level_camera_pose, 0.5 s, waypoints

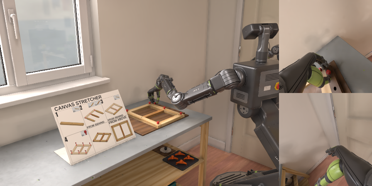R 840 424 2023, -79 61 1, 17 21 96, 96, tips 15 -12 123, 21 106 124, 4 106 125, -13 107 122, -28 104 102. L 101 666 1909, 0 100 0, 68 -1 -74, 26, tips 15 -26 124, 24 -67 125, 7 -67 126, -10 -40 66, -21 -39 60. Base. Camera 712, -1 30 95, 100 2 0
R710606756421561501517521596096t500500500i500500500m500500500r500500500l500500500 L525667727500600500568499426026t500500500i500500500m500500500r500500500l500500500 B500500500

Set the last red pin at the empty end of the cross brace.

R710606756421561501517520596096 L525668727500600500568500427017t500495500i500505500m500505500r500500499
